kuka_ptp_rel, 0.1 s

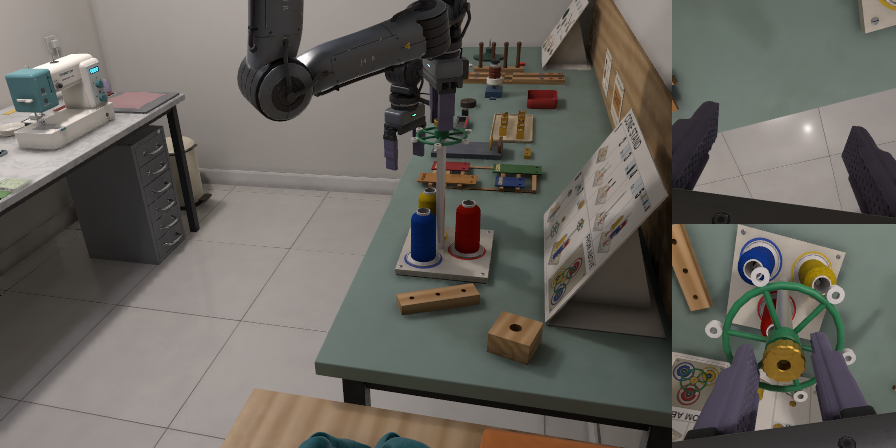R joints -14 1 -46 115 -33 -107 53, 199 39 300, 0 1 -100, -41 91 0, 40. L joints 34 54 -120 114 -15 -52 -87, 89 239 138, 0 0 -100, -44 -90 0, 94. Torso joints 776. Base. Camera 347 -1099 688, -28 84 -47, 96 28 -7

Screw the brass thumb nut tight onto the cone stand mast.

R: PTP_REL {A1 -0.47, A2 -0.84, A3 0.89, A4 -0.27, A5 -2.77, A6 -0.36, A7 -4.75}
R: GRIP(0.4)
